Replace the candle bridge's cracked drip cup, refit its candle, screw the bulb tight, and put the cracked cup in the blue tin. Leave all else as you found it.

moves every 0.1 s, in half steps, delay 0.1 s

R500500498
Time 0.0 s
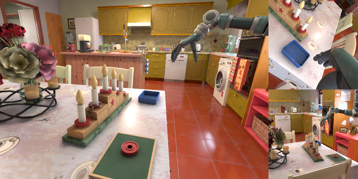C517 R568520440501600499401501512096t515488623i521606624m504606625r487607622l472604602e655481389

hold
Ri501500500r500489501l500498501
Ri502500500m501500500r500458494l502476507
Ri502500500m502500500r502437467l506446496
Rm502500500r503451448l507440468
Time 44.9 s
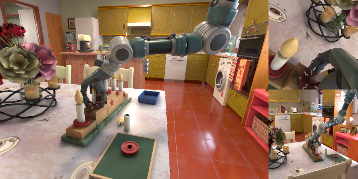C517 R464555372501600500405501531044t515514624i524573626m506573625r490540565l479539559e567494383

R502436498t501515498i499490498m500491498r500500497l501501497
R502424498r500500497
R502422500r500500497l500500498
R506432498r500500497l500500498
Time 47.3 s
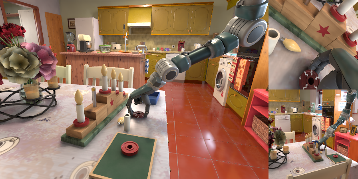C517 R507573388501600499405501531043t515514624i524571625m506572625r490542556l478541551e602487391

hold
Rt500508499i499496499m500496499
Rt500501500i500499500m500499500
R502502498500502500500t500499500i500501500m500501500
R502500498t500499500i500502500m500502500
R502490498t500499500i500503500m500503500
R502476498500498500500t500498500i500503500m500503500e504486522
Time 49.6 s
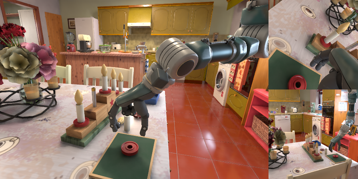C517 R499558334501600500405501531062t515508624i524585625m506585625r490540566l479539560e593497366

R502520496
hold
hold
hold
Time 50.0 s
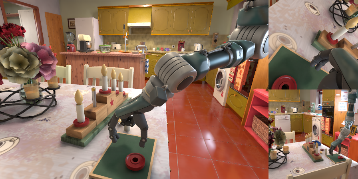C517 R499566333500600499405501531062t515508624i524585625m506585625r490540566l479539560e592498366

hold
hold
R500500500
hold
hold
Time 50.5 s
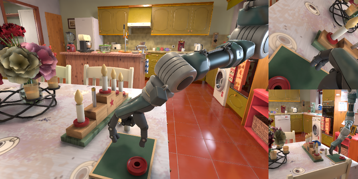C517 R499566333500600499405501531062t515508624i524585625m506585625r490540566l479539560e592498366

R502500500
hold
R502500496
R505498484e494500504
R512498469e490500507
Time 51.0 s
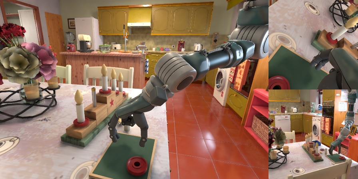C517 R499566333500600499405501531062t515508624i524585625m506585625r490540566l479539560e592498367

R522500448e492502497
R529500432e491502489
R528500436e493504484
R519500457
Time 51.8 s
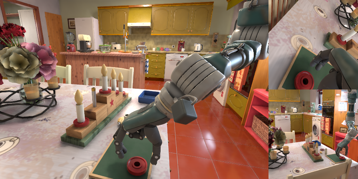C517 R505565318500600499405501531062t515508624i524585625m506585625r490540566l479539560e590498364

R500502498t500503500i500497500m500497500
R500512496t500506500i500495500m500495500
R498522496i500495500m500495500
R498528496t500505500i500495500m500495500
R498528498t500504500i500495500m500495500
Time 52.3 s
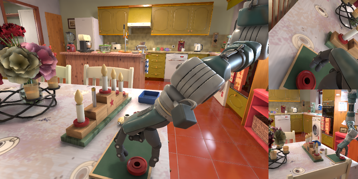C517 R505568318501600499405501531053t515513624i524581625m506581625r490540566l479539560e589499363

R500518498t500504500i500495500m500495500
Rt500504500i500495500m500495500
Rt500499500i500495500m501500500
Rt500503500i499499500m500499500
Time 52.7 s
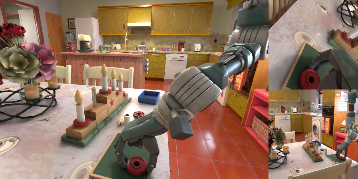C517 R504571318500600499405501531045t515515624i524575625m506576625r490540566l479539560e589499362

Rt501510499i499498499m500497499r500501498l500501498
Rt501516498i499496499m500494498r500500497l501500497
Ri499494499m500493498r500500497l501500497
R500494498t501515497i499492499m500492498r500500497l501501497
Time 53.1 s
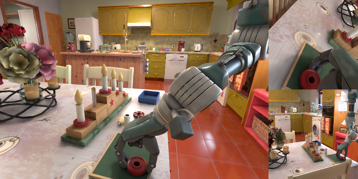C517 R504571318501600499405501531043t515517624i524575625m506575625r490540564l479539558e589499362

R500484498t501515498r500500497l501500498
R498460500r500500497l500500498
R494436506r500500497l500500498
R478426528e494496530
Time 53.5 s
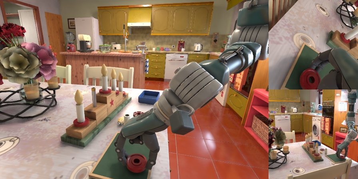C517 R504568318501600499405501531043t515517624i524574625m506575625r490540561l479539555e589499363

R462430553r500501497l500501498e479494546
R445434572
R440438581
R436440583r499501499l500501499
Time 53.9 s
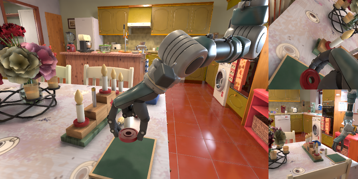C517 R497553327500600499405501531043t515517624i524574625m506575625r490541557l479541552e587498370

R438440583
R438440581
R438440583r500502499e452482556
R438446583e450478556
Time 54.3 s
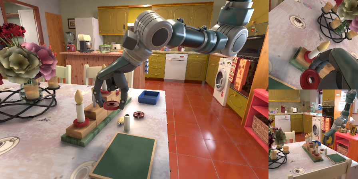C517 R484541345501600499405501531043t515517624i524574625m506575625r490542557l478541551e579495381

R436454585
R438476583
R441498578
R458512557
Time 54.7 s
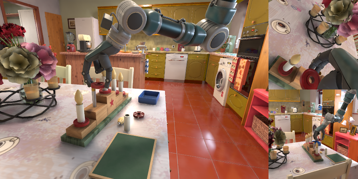C517 R471533363501600499405501531043t515517624i524574625m506575625r490543556l478542551e569491391

R474514536
R489508515
hold
Rt500515497i500493499
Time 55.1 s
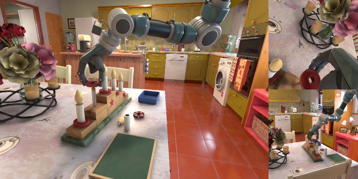C517 R464535372501600499405501531043t515517624i524574625m506575625r490543556l478542551e565489394

hold
hold
hold
hold
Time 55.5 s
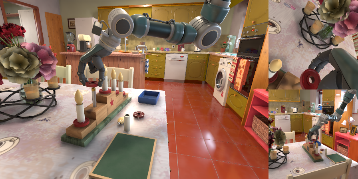C517 R464535372501600499405501531043t514517624i524574625m507575625r490543556l478542551e565489394

R504498496
hold
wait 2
R504504496
R506508494
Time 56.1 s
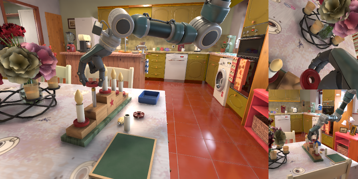C517 R464535372501600499405501531043t514517624i524574625m507575625r490543556l478542551e565489393

R506512496
R504510498
R502508498
hold
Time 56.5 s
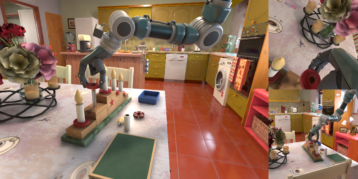C517 R465537371500600499405500531042t514517624i524574625m507575625r490543556l478542551e566489393

hold
R502500500t502515498m499493499
R502494500
R502490498
R502486498
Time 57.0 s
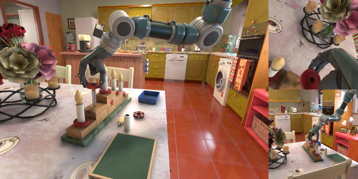C517 R465537371501600499405501531043t515517624i524574625m506575625r490543556l478542551e566489393

hold
hold
R502498498
hold
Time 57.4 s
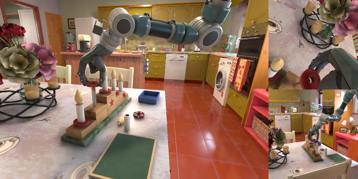C517 R465535371501600499405501531043t515517624i524574625m506575625r490543556l478542551e566489393

hold
R500504500
R500508500
R500512500
R502510498
R502506498
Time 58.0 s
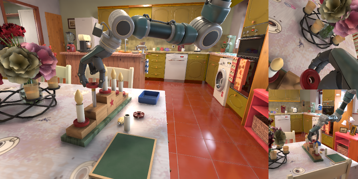C517 R465536372501600499405501531043t515517624i524574625m506575625r490543556l478542551e566489393

R502502498
hold
hold
R502508498
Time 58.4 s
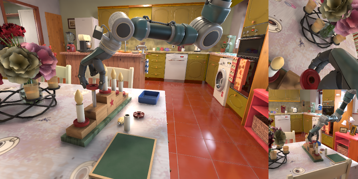C517 R465538372501600500405501531043t515517624i524574625m506575625r490543556l478542551e566490393

R502518498
R504530496
R502538496
R502544496
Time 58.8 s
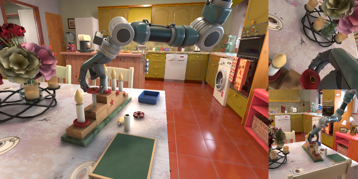C517 R465542371501600500405501531043t515517624i524574625m506575625r490543556l478542551e566490392

R502544498
R504540498
R504536496
R504530496
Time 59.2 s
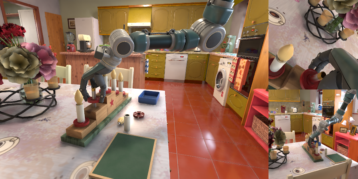C517 R465551371501600499405501531042t515517624i524574625m506575625r490543556l478542551e567491389

R502522496
R502512498
hold
hold
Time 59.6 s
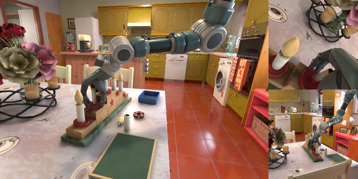C517 R465555371501600499405501531042t515517624i524574625m506575625r490543556l478542551e566492388

hold
Rt501507499i499496499m500496499
R502498498500502500500t499500500i500499500m500499500
Rt500499500i500501500m500501500
Rt500499500i500502500m500502500
R504486498t500498500i500502500m500502500
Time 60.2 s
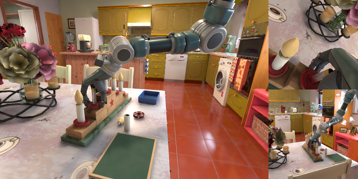C517 R465555371501600499405501532045t514516624i524575625m506576626r490543556l478542551e566492387

R502472498500498500500t500497500i500503500m500503500e499492516
R502452498t500496500i500505500m500505500r500498503l500499501e498488524
R500438498r500497504l501498505
R500428498m500502500r500498507l500499504
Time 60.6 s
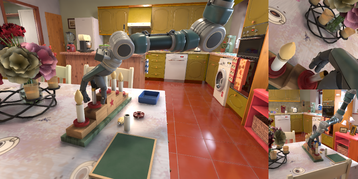C517 R465552371501600499405501531050t514513624i524578625m506579626r490543556l478541551e567491390

R502428500l500499502
R508432497r500500504l500500502
R516442495
R537464487r500500502
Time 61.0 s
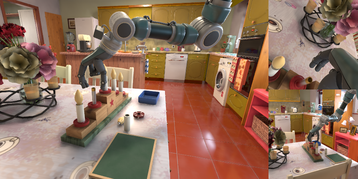C517 R465536371501600499405501531056t514511624i524582625m506582626r490540563l478540556e566489393

R561492480r500500502l500500502
R576526474
R578554474
R576572474l501500501e568502493
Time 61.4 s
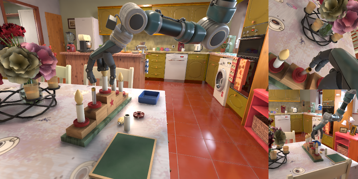C517 R476533368501600499405501531056t514511624i524582625m506582626r490540566l478540558e575489395

R571578477e562502492
R563574479e553502488
R555566480
R541548485
